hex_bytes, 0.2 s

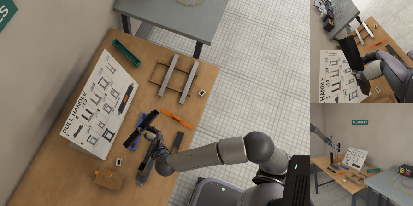R -34 1043 315, -78 26 56, 57 66 49, 26, tips 16 23 104, 18 62 107, 4 61 106, -9 34 55. Base. Camera 1349, 1 93 37, 100 -1 0

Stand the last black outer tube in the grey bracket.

7238E483C83964C5A6DB7800800800800800800800800800800800800800800800
